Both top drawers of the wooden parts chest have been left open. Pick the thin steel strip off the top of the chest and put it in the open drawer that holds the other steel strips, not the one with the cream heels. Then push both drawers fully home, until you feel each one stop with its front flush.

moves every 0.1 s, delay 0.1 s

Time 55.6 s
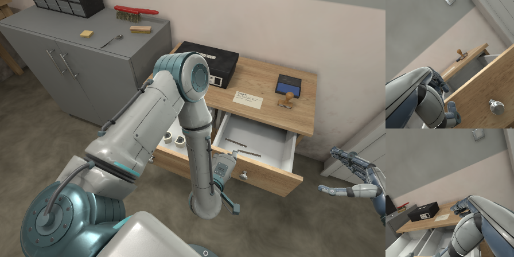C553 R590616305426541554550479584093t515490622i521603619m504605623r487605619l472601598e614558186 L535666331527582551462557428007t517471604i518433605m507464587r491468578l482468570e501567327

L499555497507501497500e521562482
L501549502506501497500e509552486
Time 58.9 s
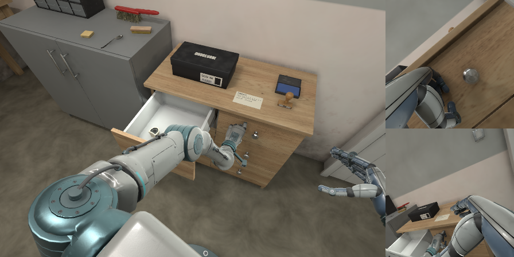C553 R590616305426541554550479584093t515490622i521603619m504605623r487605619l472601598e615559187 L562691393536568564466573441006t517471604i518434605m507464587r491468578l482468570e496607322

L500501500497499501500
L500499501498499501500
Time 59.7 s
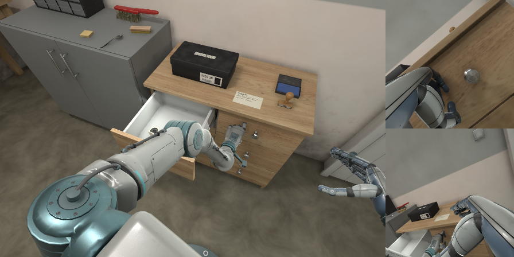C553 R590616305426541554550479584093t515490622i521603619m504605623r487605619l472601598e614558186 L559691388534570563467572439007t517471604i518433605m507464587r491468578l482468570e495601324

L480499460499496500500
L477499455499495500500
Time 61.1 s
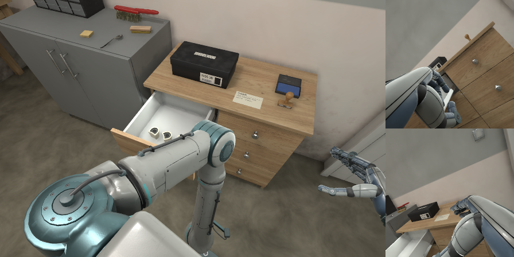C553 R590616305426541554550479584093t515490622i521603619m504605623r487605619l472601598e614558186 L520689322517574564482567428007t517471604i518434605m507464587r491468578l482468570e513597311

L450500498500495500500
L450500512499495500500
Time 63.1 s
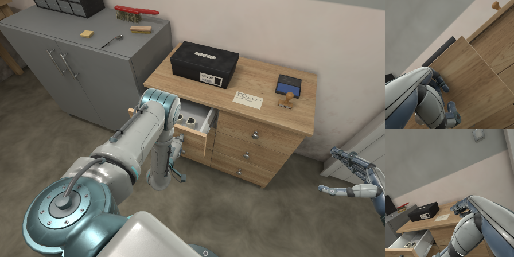C553 R590616305426541554550479584093t515490622i521603619m504605623r487605619l472601598e615559186 L490690376523573565478568431007t517471604i518433605m507464587r491468578l482468570e481589335

L520501542500509501500
L520502542500509500500
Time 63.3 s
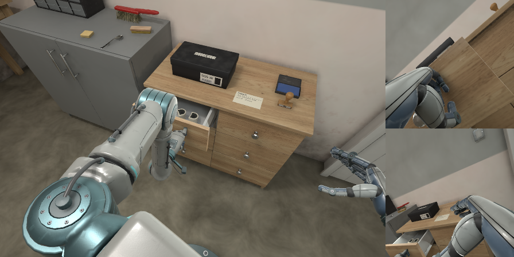C553 R590616305426541554550479584093t515490622i521603619m504605623r487605619l472601598e615559186 L493690385527572564473569433007t517471604i518433605m507464587r491468578l482468570e479590335

L519502542500509500500i500500499
L519501542500508501500
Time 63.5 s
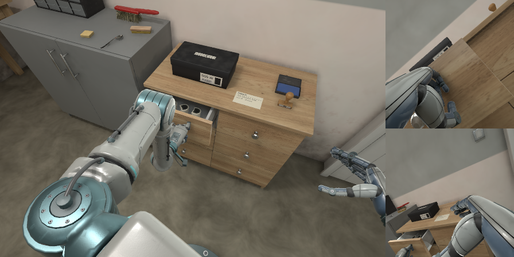C553 R590616305426541554550479584093t515490622i521603619m504605623r487605619l472601598e615559186 L498690395533571562469570436008t517471604i517432605m507464587r491468578l482468570e477593335

L519501540500508501500i500501499
L517502536499507501500i500501500
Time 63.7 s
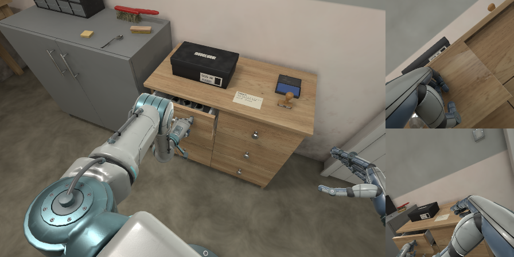C553 R590616305426541554550479584093t515490622i521603619m504605623r487605619l472601598e615559186 L501690402535571561466571438007t517471604i518433605m507464587r491468578l482468570e476594335

L514502527499505501500
L510501518499504501500
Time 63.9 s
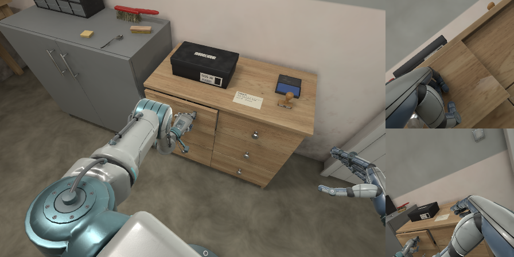C553 R590616305426541554550479584093t515490622i521603619m504605623r487605619l472601598e615558186 L504690411539570559462571441007t517471604i518433605m507464587r491468578l482468570e475600333

L506501509i500502500
hold
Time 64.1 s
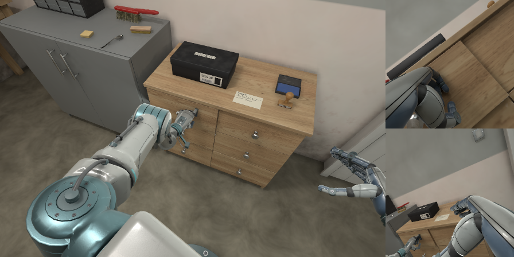C553 R590616305426541554550479584093t515490622i521603619m504605623r487605619l472601598e615559186 L506690414541570558461571442007t517471604i518433605m507464587r491468578l482468570e474601332

hold
Li500501500
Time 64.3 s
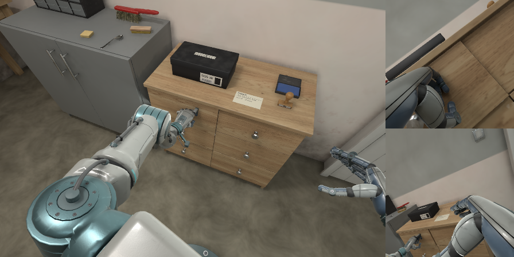C553 R590616305426541554550479584093t515490622i521603619m504605623r487605619l472601598e614559186 L506690414541570558460571442007t517471604i518434605m507464587r491468578l482468570e474601332

L504502501
L504502503
L505502504
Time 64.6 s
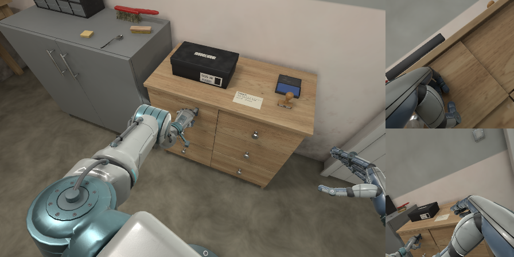C553 R590616305426541554550479584093t515490622i521603619m504605623r487605619l472601598e615559186 L506690414540570559461571442007t517471604i518434605m507464587r491468578l482468570e474601332

L505502505
L505502506
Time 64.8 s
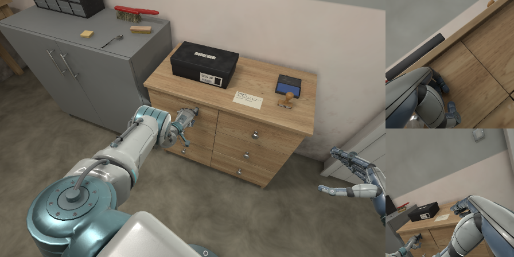C553 R590616305426541554550479584093t515490622i521603619m504605623r487605619l472601598e615559186 L506690415540570559460571442007t517471604i518434605m507464587r491468578l482468570e474602332

L505502506
L505502506i500499500
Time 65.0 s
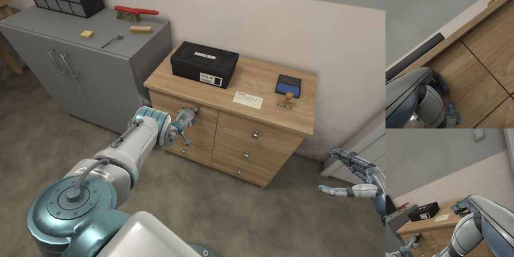C553 R590616305426541554550479584093t515490622i521603619m504605623r487605619l472601598e615559187 L506690416541570559460571442006t517471604i518434605m507464587r491468578l482468570e474603332

L500501501500500500500
Li500499500
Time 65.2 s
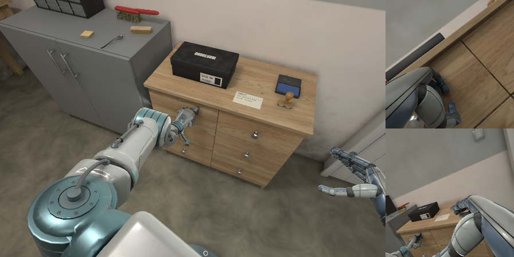C553 R590616305426541554550479584093t515490622i521603619m504605623r487605619l472601598e615559187 L507690416541569559460572443006t517471604i518435605m507464587r491468578l482468570e474603332

L501502500
hold
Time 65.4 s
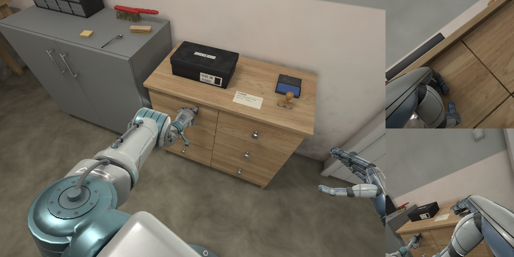C553 R590616305426541554550479584093t515490622i521603619m504605623r487605619l472601598e614558186 L506690415541569559461572443007t517471604i518434605m507464587r491468578l482468570e474603331

hold
hold
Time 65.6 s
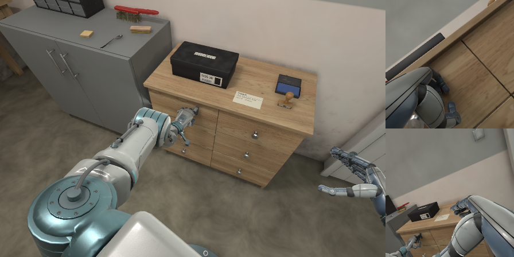C553 R590616305426541554550479584093t515490622i521603619m504605623r487605619l472601598e614558186 L506690416541570559461572443007t517471604i518434605m507464587r491468578l482468570e474603331

L499499496
L494496490
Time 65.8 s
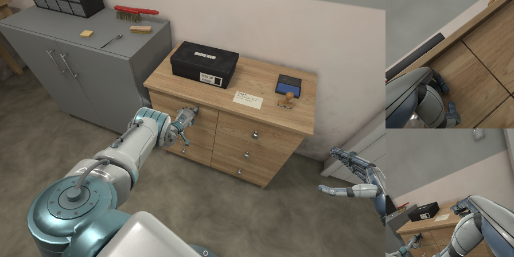C553 R590616305426541554550479584093t515490622i521603619m504605623r487605619l472601598e614558186 L506690415541570559461572443007t517471604i518434605m507464587r491468578l482468570e474602331

L486492480
L480488472t500506501i499494500
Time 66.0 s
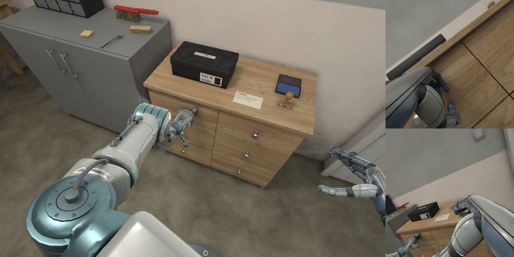C553 R590616305426541554550479584093t515490622i521603619m504605623r487605619l472601598e614558186 L503688411540570559460571442007t517471604i518434605m507464587r491468578l482468570e474597333

L476485465t498515506i497483506
L473484461t499519514i497478515
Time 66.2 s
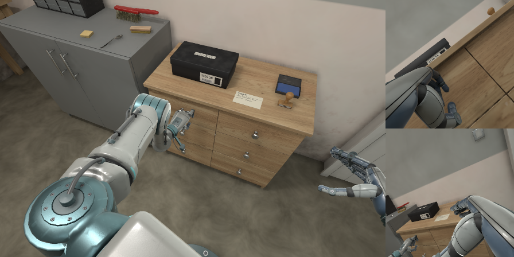C553 R590616305426541554550479584093t515490622i521603619m504605623r487605619l472601598e614558186 L498685404540570559460571442016t517477606i517427607m507464587r491468578l482468570e475590336

L474485464t498531516i498472512
L477487469t499525511i501481506
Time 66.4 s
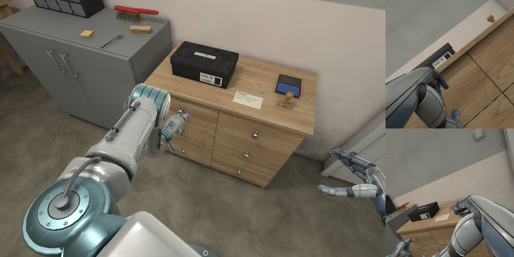C553 R590616305426541554550479584093t515490622i521603619m504605623r487605619l472601598e614558186 L492681396540570559460571442040t516492618i514410619m507464587r491468578l482468570e475585337

L483491477t500517504
L490494486t501507500i501495499
